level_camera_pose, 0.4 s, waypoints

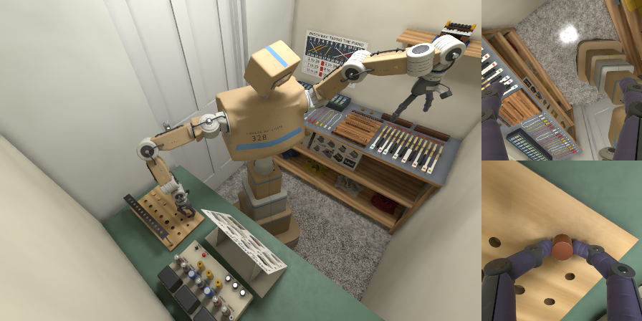R -393 1189 665, 0 100 0, 97 0 -23, 19, tips 0 -18 145, 0 18 146. L 600 580 717, 0 100 0, -95 0 -31, 126, tips 0 75 146, 0 -74 147. Base. Camera 1227, -5 74 67, 100 7 0
R402797416500600500597500477019t500500500i500500500 L650645429500600500405500469126t500500500i500500500 B500500500

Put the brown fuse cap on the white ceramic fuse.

R402797416500600500597500477003t500513495i500479492 B499500500
